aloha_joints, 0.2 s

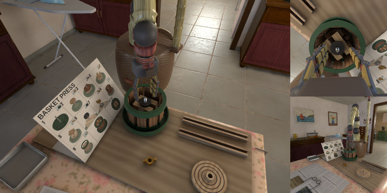R joints -33 -2 36 111 0 35 -24, 386 234 980, -1 0 -100, 84 -54 0, 67. Torso joints 260. Base. Camera 852 516 1519, -60 -36 -71, -52 86 0
[-0.580, -0.029, 0.632, 1.932, 0.001, 0.611, -0.418, 0.51, 0.260, 0.000, 0.000, 0.000]

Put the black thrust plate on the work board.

[-0.575, -0.040, 0.635, 1.948, 0.010, 0.613, -0.393, 0.51, 0.260, 0.000, 0.000, 0.000]
